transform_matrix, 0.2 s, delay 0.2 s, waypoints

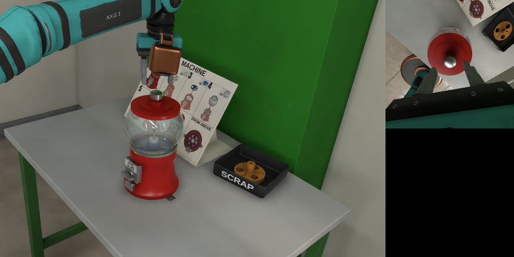R 578 226 342, 0 1 -100, 96 -28 0, 60. Camera 101 -700 776, 48 73 -48, 86 -50 9
matrix: 0.282 0.959 0.002 0.578 0.959 -0.282 0.005 0.226 0.006 0.001 -1.000 0.342; gripper: 0.060

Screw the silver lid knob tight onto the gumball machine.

matrix: 0.277 0.961 -0.001 0.578 0.961 -0.277 -0.001 0.226 -0.001 -0.001 -1.000 0.408
